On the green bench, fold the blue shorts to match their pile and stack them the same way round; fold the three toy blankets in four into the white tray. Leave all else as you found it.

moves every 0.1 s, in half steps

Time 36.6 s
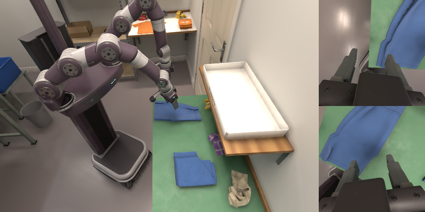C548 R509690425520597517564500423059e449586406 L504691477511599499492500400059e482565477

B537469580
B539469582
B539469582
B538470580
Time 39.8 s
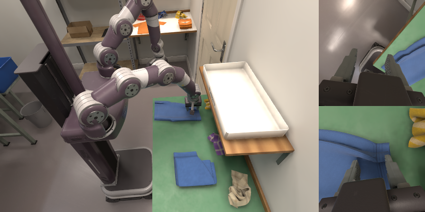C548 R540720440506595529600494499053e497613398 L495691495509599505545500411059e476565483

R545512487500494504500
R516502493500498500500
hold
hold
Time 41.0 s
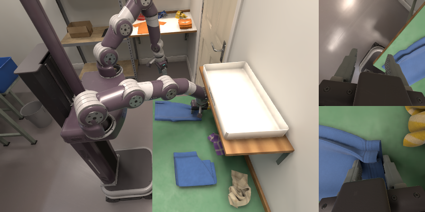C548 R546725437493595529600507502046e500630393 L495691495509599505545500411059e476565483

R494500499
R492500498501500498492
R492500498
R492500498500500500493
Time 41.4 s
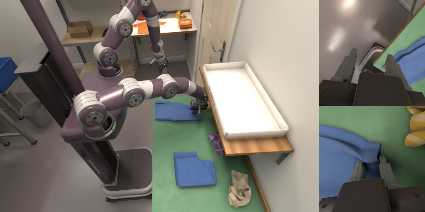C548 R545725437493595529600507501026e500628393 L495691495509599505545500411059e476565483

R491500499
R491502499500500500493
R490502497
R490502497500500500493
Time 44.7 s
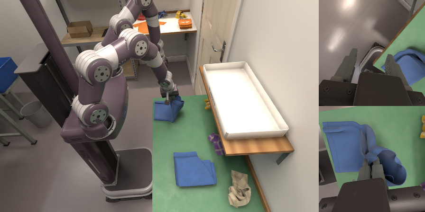C548 R509692436516594530599483501008e473577395 L495691495509599505545500411059e476565483

hold
hold
hold
R486474496499502502500
R473448495500504504500e492444502
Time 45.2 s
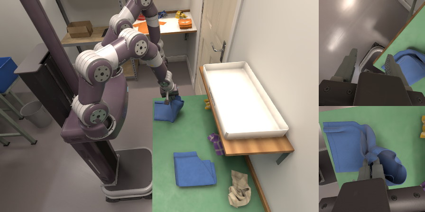C548 R508690436516594529599483501008e473576395 L495691495509599505545500411059e476565483

R468436495501504505500
R470438492500504507500
R476438490500506507500
R481440489500508507500
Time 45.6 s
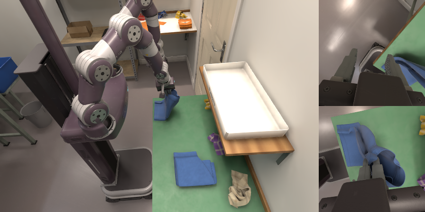C548 R502677435513595529599487497008e469563393 L495691495509599505545500411059e476565483

R487438483500514507500
R492438479500522507500
R494436471501526505500
R494438464501528505500
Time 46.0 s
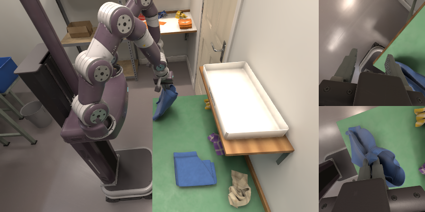C548 R500665431512595528598492484008e464553388 L495691495509599505545500411059e476565483

R496442460501528505500
R497450459500530507500
R498462460500530504500
R502472462501528503500
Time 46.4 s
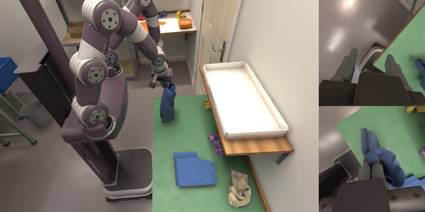C548 R500655424514595526593496464008e458546379 L495691495509599505545500411059e476565483

R504478463501528503500
R505478464501528503500
R510480464502530501500
R512482463500530500500
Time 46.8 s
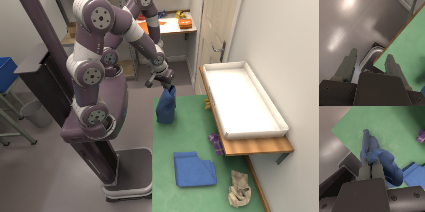C548 R502651417518595524584498446007e454544375 L495691495509599505545500411059e476565484

R514484462500528500500
R516486461500528500500
R516488461502528501500
R516488461502528501500
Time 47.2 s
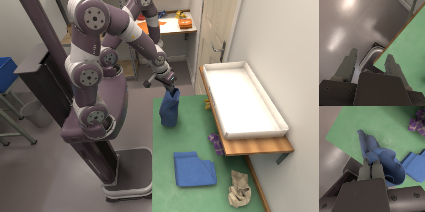C548 R505648409522595521572499430007e452542371 L495691495509599505545500411059e476565484

R517490459500528500500
R517492459499528502500
R518494457501528503500
R518494457500528500500
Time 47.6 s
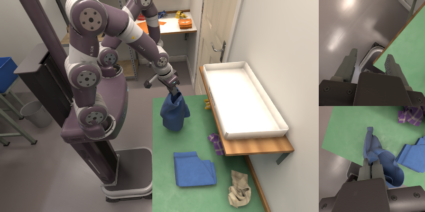C548 R509646401524596517557500418007e452542368 L495691495509599505545500411059e476565484

R518496455500530500500
R517496452500530500500
R518496450500528500500
R518496450498528499500
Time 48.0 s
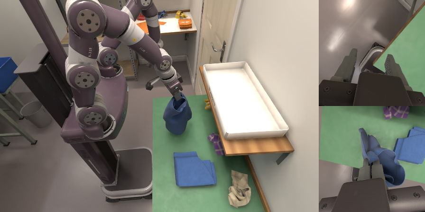C548 R513646392527596512538501408007e453541366 L495691495509599505545500411059e476565484

R519498448498528499500
R520498447499528497500
R519498444500528500500
R520496442500528500500
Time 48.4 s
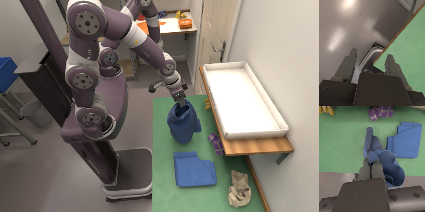C548 R517646383529596507522500402007e454542364 L495691495509599505545500411059e476565484

R520498442498530499500
R520498447498528499500
R511498465498518499500
hold
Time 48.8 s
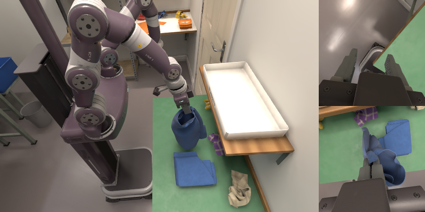C548 R522646371529596501502500400007e456542362 L495691495509599505545500411059e476565484

R499498497
hold
hold
hold
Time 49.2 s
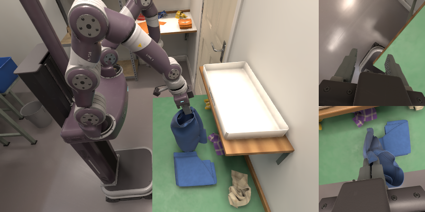C548 R522646371530596500502499400007e456542362 L495691495509599505545500411059e476565484

hold
hold
hold
hold
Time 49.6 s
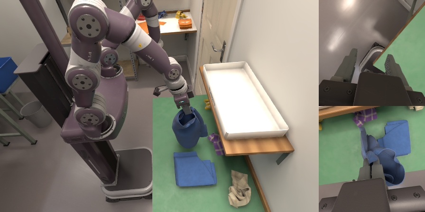C548 R522646371530596500502499400007e456542362 L495691495509599505545500411059e476565484

hold
hold
hold
hold
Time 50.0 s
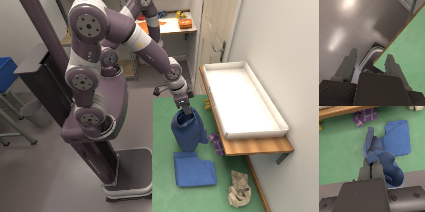C548 R522646371530596500502499400007e456542362 L495691495509599505545500411059e476565484

hold
hold
hold
hold
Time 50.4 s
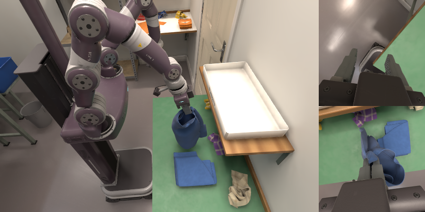C548 R522646371530596500502499400007e456542362 L495691495509599505545500411059e476565484

hold
hold
hold
hold
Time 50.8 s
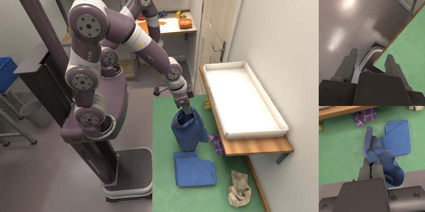C548 R522646371530596500502499400007e456542362 L495691495509599505545500411059e476565484

hold
hold
hold
hold
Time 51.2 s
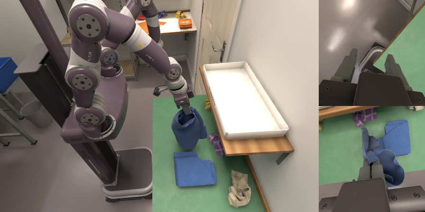C548 R522646371530596500502499400007e456542362 L495691495509599505545500411059e476565484

hold
hold
hold
hold
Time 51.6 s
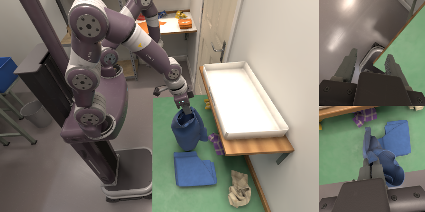C548 R522646371530596500502499400007e456542362 L495691495509599505545500411059e476565484

hold
hold
hold
hold
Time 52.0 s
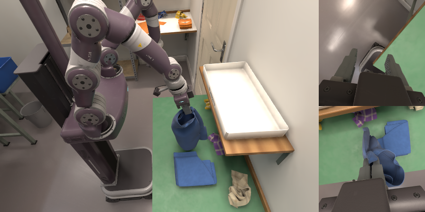C548 R522646371530596500502499400007e456542362 L495691495509599505545500411059e476565484

hold
hold
hold
hold
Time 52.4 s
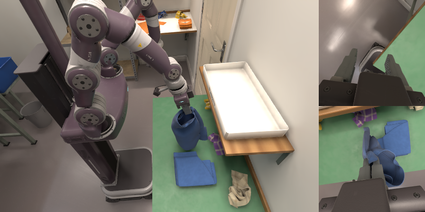C548 R522646371530596500502499400007e456542362 L495691495509599505545500411059e476565484

hold
hold
hold
hold
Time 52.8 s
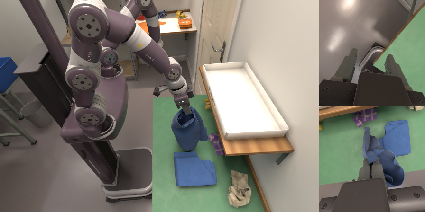C548 R522646371530596500502499400007e456542362 L495691495509599505545500411059e476565484

hold
hold
hold
hold
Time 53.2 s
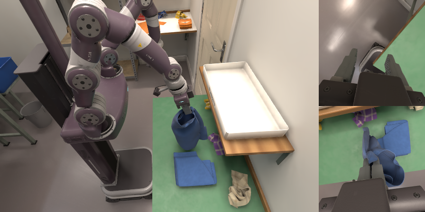C548 R522646371530596500502499400007e456542362 L495691495509599505545500411059e476565484

hold
hold
hold
hold
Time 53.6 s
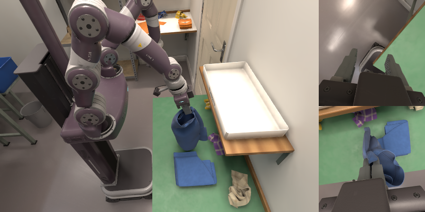C548 R522646371530596500502499400007e456542362 L495691495509599505545500411059e476565484

hold
hold
hold
hold
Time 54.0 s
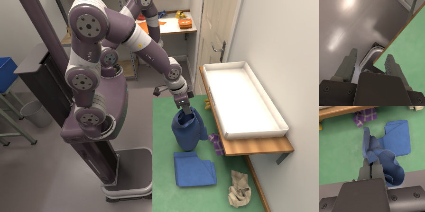C548 R522646371530596500502499400007e456542362 L495691495509599505545500411059e476565484

hold
hold
hold
R496494507498490499500
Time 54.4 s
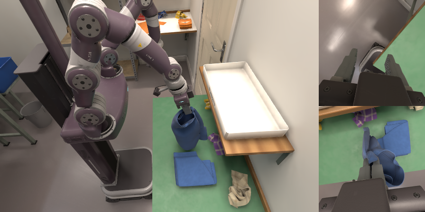C548 R522646371530596500502499400007e456542362 L495691495509599505545500411059e476565484

R494492518497478498500
R494492522494472499500
R494494522492470498500
R494494522493470496500
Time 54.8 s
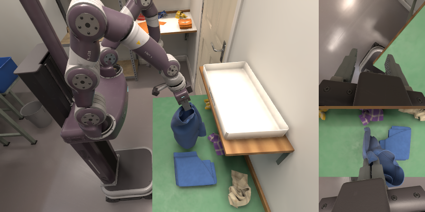C548 R521645376531595502522494403007e455542363 L495691495509599505545500411059e476565484

R494494522495470497500
R496494523494472499500
R496494523492472498500
R496494523493470496500
